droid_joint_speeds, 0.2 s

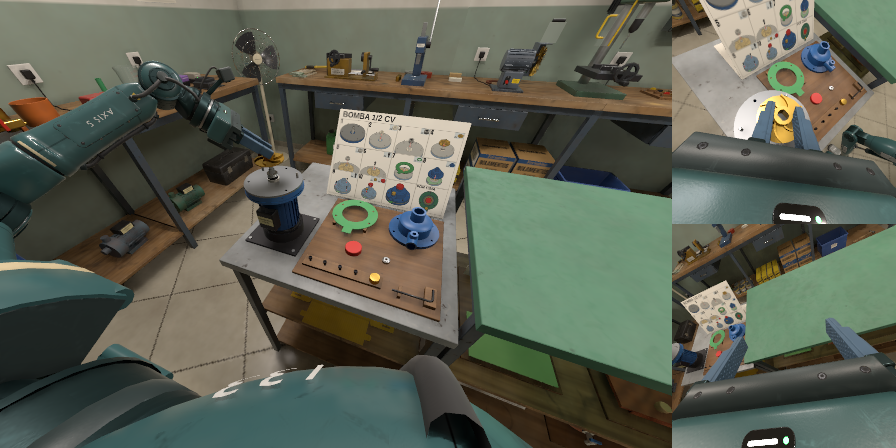R joints 104 121 -37 112 -63 92 10, 214 -502 483, 86 4 -50, -4 -99 -14, 110. L joints 76 76 -60 90 -64 68 -39, 528 360 269, 47 -58 -67, -77 -64 1, 26. Torso joints 323. Base. Head 20 42. Camera 108 29 497, 69 26 -68, 35 -94 0

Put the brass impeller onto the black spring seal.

[0.00, 0.00, 0.00, 0.00, 0.00, 0.00, 0.00, 0.00, -0.03, -0.06, 0.00, -0.14, 0.03, 0.02, -0.11, 0.99, 0.000, 0.000, 0.000, 0.00, 0.00, 0.00]
